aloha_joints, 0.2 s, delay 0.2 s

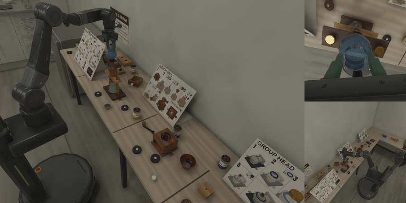R joints -16 39 53 0 88 6, 647 99 389, 0 0 -100, 17 -99 0, 49. Torso joints 530. Base. Camera -25 -1016 982, 55 54 -64, 74 -67 7
[-0.274, 0.687, 0.916, 0.004, 1.541, 0.103, 0.45, 0.530, 0.000, 0.000, 0.000]

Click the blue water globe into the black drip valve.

[-0.273, 0.687, 0.895, 0.005, 1.571, 0.103, 0.36, 0.530, 0.000, 0.000, 0.000]
